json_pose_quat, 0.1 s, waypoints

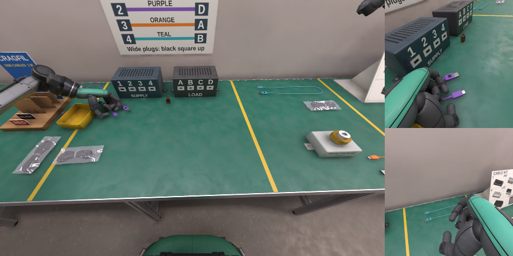R 550 -335 325, 26 34 -90, 78 -62 0, 11, tips 17 29 106, 17 65 107, 6 43 74, -10 40 66, -21 39 60. L 599 322 -3, -32 -35 -88, -75 66 0, 11, tips 18 -28 106, 18 -65 107, 6 -43 74, -10 -40 66, -21 -39 60. Base. Head 0 35. Camera 193 0 388, 65 0 -76, 0 -100 0
{"right": {"position": [0.550, -0.335, 0.325], "rotation": [0.097, -0.880, -0.422, -0.196], "gripper": 0.011, "thumb": [0.017, 0.029, 0.106], "index": [0.017, 0.065, 0.107], "middle": [0.006, 0.043, 0.074], "ring": [-0.010, 0.040, 0.066], "little": [-0.021, 0.039, 0.060]}, "left": {"position": [0.599, 0.322, -0.003], "rotation": [0.223, 0.399, -0.884, 0.099], "gripper": 0.011, "thumb": [0.018, -0.028, 0.106], "index": [0.018, -0.065, 0.107], "middle": [0.006, -0.043, 0.074], "ring": [-0.010, -0.040, 0.066], "little": [-0.021, -0.039, 0.060]}, "base": [0.000, 0.000, 0.000], "head": [-0.001, 0.618]}

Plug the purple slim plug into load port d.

{"right": {"position": [0.550, -0.336, 0.324], "gripper": 0.010, "thumb": [0.017, 0.028, 0.106], "index": [0.017, 0.065, 0.108], "little": [-0.021, 0.039, 0.058]}, "left": {"position": [0.599, 0.322, -0.005], "gripper": 0.007, "thumb": [0.017, -0.033, 0.106], "index": [0.018, -0.061, 0.107], "middle": [0.006, -0.043, 0.075], "ring": [-0.010, -0.041, 0.067]}, "base": [0.000, 0.000, 0.001], "head": [-0.007, 0.602]}
